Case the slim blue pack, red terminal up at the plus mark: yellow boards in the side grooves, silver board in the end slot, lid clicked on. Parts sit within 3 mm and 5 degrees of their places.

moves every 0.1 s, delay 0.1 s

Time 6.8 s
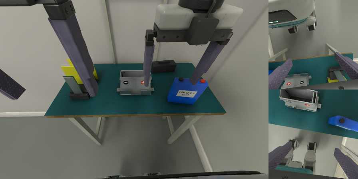C549 R521554300500600500600500504128e593499282 L459538278500600500400500496128e389484253

hold
B505500498
B517500493
B533500487
B546499481
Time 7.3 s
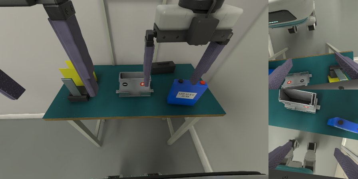C548 R521554301500600501600500504128e593499281 L459538278500600501400500496128e389484252

B553499478
B553499478
B547499481
B536499485
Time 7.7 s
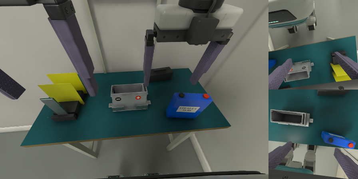C549 R521554300500600500600500504128e593499279 L459538278500600500400500496128e389484249

B520500491
hold
hold
hold
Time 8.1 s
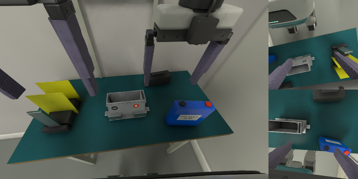C549 R521554300500600500600500504128e593499282 L459538278500600500400500496128e389484254

hold
hold
hold
hold
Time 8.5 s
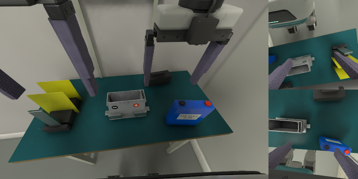C549 R521554300500600500600500504128e593499282 L459538278500600500400500496128e389484253

R505502499500492500460
R511505499500483500460
R516508498500476500460
R519509497500470500500
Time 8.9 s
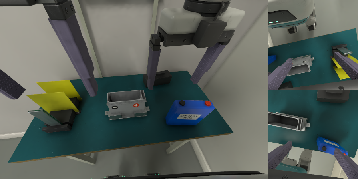C549 R524556300500600500598500521128e595501281 L459538278500600500400500496128e389484253

R520509496500468500500
R520509497500468500460e517514493
R520510497500468499471e517513492
R521510497500467499500e516514492
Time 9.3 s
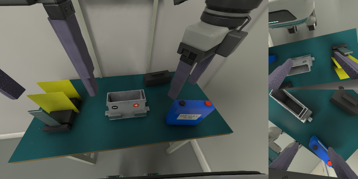C549 R533560299499600500577500564088e603508279 L459538278500600500400500496128e389484253

R520510497500467499500
R520511497500468500500
R520512497500468500500
R520513496500469499500
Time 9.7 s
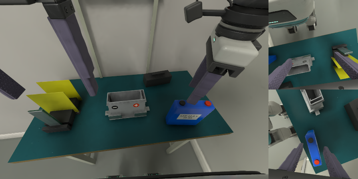C549 R542564297500600500537500593061e611515275 L459538278500600500400500496128e389484253

R516515497500475499500
R510515498500482500500
R505509500500491500500
hold
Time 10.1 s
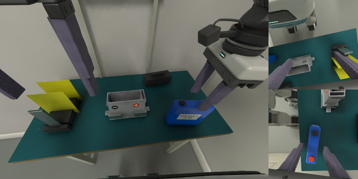C549 R548570296500600500504500600061e616521271 L459538278500600500400500496128e389484253

R500500500500500500500
hold
R500501500
R500508500
R500516500
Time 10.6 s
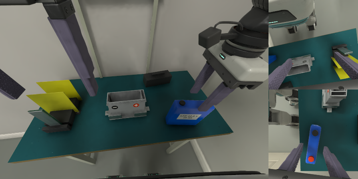C549 R548571296500600500503500600061e617522271 L459538278500600500400500496128e389484253

R500520500e502506499
R500521500e502504498
R500519499
R500515500500500500460
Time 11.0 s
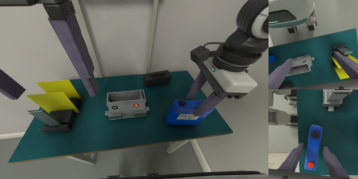C549 R548580296500600500503500600061e618524270 L459538278500600500400500496128e389484253

R500508500500500500460
R500502500500500500460
hold
R500500500500500500460
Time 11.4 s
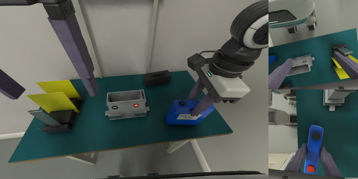C549 R548583296500600500503500600035e618526270 L459538278500600500400500496128e389484253

R500500500500500500490
R499498500500500500490 L499501501500499500460
R498490500500500500490 L493505505500493500460
R495479501 L485509509500485500460
R488465503500499500500 L476514513500477500500
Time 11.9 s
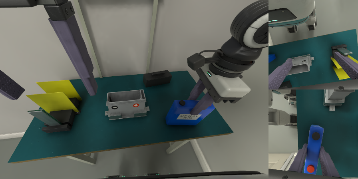C549 R548582296500600500503500600035e617525270 L457539279500600500400500491128e388484253

R483454504 L471518517500472500500e483511491
R479450505501498500500 L469519519500470500500e484511490
R476452505 L470518519501469500500e485512491
R470457505501498500500e471468513 L470519519501469501500e486512492
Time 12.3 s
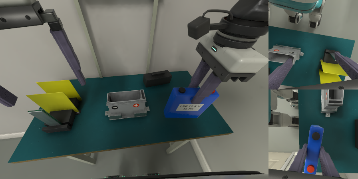C549 R541565297500600499501501600035e610517276 L446546286501600499412500453128e381489250

R465462507500498501500e467465511 L469519519500469501460e487512493
R459470509501497501500e463471514 L469518519500470500460e488512494
R454479510501497500500e458479517 L470518519501470500460e488513495
R450488510501497500500e455485518 L470519519501469501460e487519499
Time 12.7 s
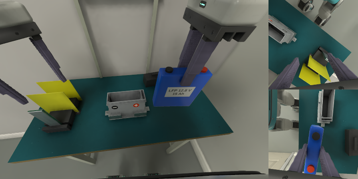C549 R526549301500600500498500600035e596504283 L433554294501600499443500418076e375495247

R449495510500497501500e454490516 L469520519500469501472
R449497510500497501500e454493513 L469521519500470500500
R450498510501497500500e453494510 L472521518501471500500e491517499
R453498510501497500500e455496507 L478521513501478501500e491519502
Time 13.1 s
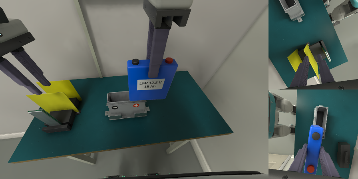C549 R504546305500600499493501600035e575499290 L419563303501600499487499401026e370502246

R459499509500497501500e461499505 L486520508501486501500
R472505506500498501500e475502503 L494512504500493500500
R486509503e488504503 L499503501500498500500
R496505502e497503502
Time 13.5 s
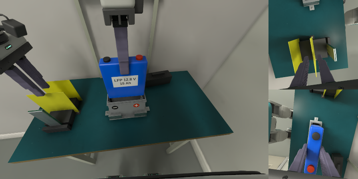C549 R487548309500600499489501599035e558498293 L413571307501600500511500401026e368508247

hold
R500498500
hold
hold
hold
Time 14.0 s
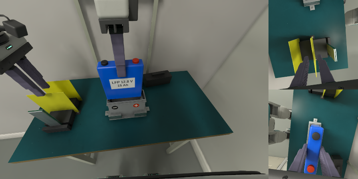C549 R485550309500600500489500599035e557499294 L413571307500600500511500401026e368508247

R500497499
R500496498 L500500499
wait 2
R501498500
hold
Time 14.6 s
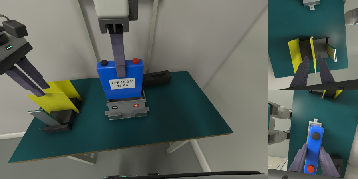C549 R485550309500600500489500599035e557499294 L413571307500600500511500401026e368508247

R500498500500499500500
R500499501501499500500
R500500501
R501502500
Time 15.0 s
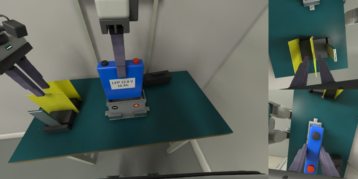C549 R486550309500600500488500599035e557499294 L413571307500600500511500401026e368508247

R500504499
R500504499
R500507500
R500512500
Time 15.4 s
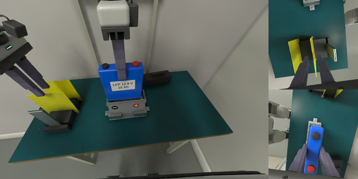C549 R486553309500600501488499599035e558501294 L413571307500600500511500401026e368508247

R500520500e503507503
R501528500e504510504
R501535499e505514506
R500539499e502518508
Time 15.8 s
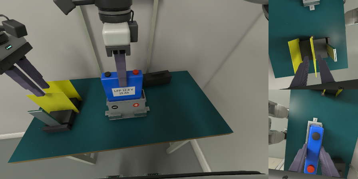C549 R486562309500600501488499599035e559504296 L413571307500600500511500401026e368508247

R500535500e501516507
R500524500e500511504 L500500499
R500513499e500506502
R500507499e500503501
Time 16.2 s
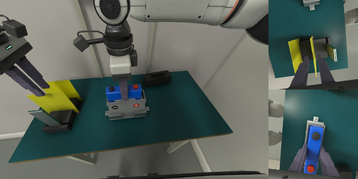C549 R486578309500600500488500599035e560511299 L413571307500600500511500401026e368508247

R500502500e501500500
R500500500
hold
hold
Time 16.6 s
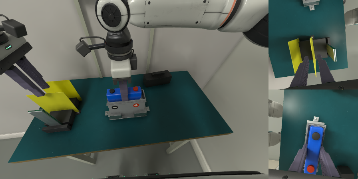C549 R486580309500600500488500599035e560512299 L413571307500600500511500401026e368508247

R500497500
hold
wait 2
R500500500500500500515 L498505500
L495510499501500501500
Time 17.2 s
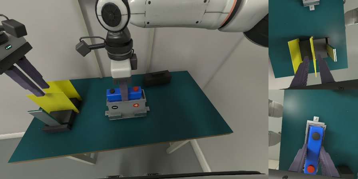C549 R486580309500600500488500599035e560512299 L413571307500600500511500401026e368508247

L496512499
L498510500
hold
L500502500
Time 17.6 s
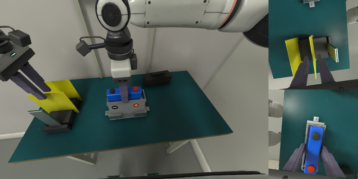C549 R486580310500600500488500599050e560512299 L411576307499600500511500401026e367510246

L500500500500500500474
hold
hold
hold
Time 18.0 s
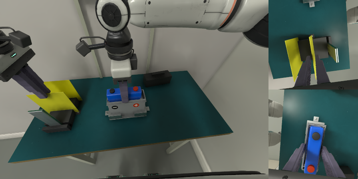C549 R486580310500600500488500599050e560512299 L411576307499600500511500401003e366510246

R500498500 L500498500
R500489499 L500491500
R501480500500500500491 L500483500
R505475506 L502475500
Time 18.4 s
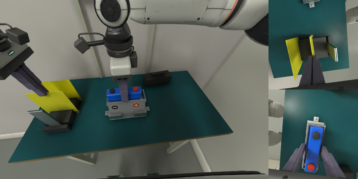C549 R486577309500600500488500599050e560512299 L411574307499600500511500401001e367510246

R512475513500499500500 L506470501
R521483524500498500500 L519468502
R528493533500498500500e518501498 L531466503500500501500
R532500537500498500500e519504499 L537466504
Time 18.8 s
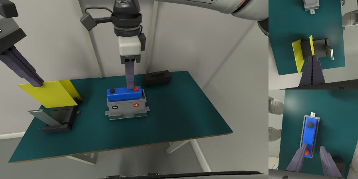C549 R492569317500600500486500599041e564509298 L417560307499600501511501401001e370505248

R533500538500497500500e517507500 L539467505499500501500
R532502537500497499500e513507500 L539468504499500501500
R532505537501498499500e512508500 L539468504500500501500
R531511536501498500500e511509501 L540469504501500501500
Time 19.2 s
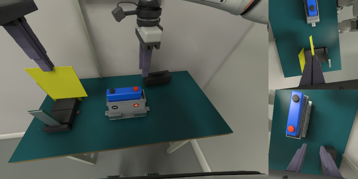C549 R507569333500600500482500598041e571512297 L434546309497600500511500401001e382493256

R530517535500497500500 L541471504500500501500
R529521534 L544479505500500501500
R528524533501498500500 L547488506500500501500
R527524532501498500500 L549495506500500501500
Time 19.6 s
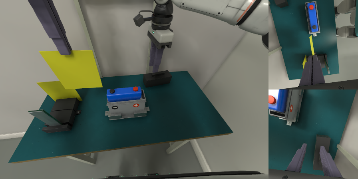C549 R520577349500600499479501598041e575517298 L453535311495600500511500401001e397484263

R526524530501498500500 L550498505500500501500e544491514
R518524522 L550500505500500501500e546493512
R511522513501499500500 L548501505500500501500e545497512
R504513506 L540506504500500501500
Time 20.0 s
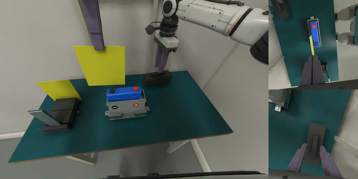C549 R529587360500600500476500597041e575524300 L475534313493600499511500401001e417479269

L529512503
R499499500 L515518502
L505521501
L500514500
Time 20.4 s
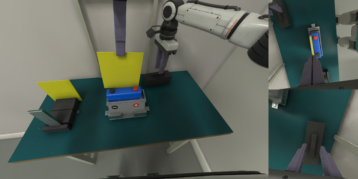C549 R530590361500600500476500597041e575525300 L485540314492600499511500401001e429481274

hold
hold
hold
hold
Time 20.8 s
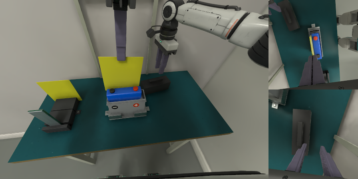C549 R530589361500600500476500597041e575525300 L485542314492600499511500401001e428482275

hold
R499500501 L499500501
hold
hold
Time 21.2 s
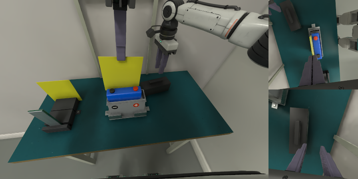C549 R530589361500600500476500597041e575525300 L485542314492600499511500401001e427482275

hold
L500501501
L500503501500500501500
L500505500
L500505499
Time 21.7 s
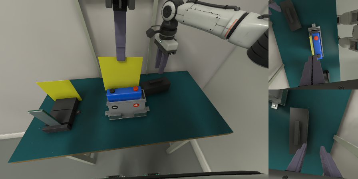C549 R530589361500600500476500597041e575525300 L485543315492600499511500401001e428482275

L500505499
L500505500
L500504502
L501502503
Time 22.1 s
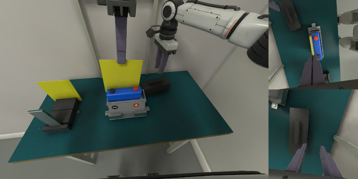C549 R530589361500600500476500597041e575525300 L485545314491600499511500401001e427482275

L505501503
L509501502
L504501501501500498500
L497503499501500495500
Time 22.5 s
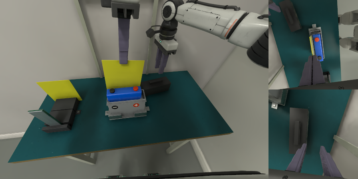C549 R530589361500600500476500597041e575525300 L487546316491600499511500401001e430483276

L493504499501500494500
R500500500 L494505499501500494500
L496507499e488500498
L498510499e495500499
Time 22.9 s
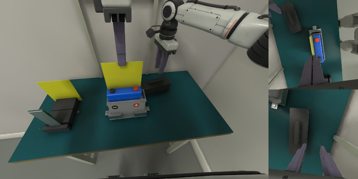C549 R530589361500600500476500597041e575525300 L485548315499600500511501401001e422484276

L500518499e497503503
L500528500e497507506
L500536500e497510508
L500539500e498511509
